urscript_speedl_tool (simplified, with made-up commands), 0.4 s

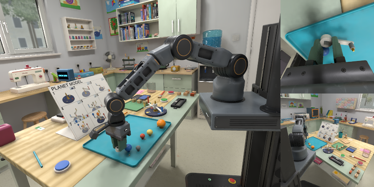R -116 389 576, 0 100 0, -77 0 63, 24. Base. Camera 437, -2 28 96, 100 8 0

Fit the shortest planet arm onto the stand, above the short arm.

speedl(in_tool([-0.220, 0.064, -0.100, 0.00, 0.01, 0.85]), a=5)
rq_move(255)
set_base([0.000, 0.000, 0.000])
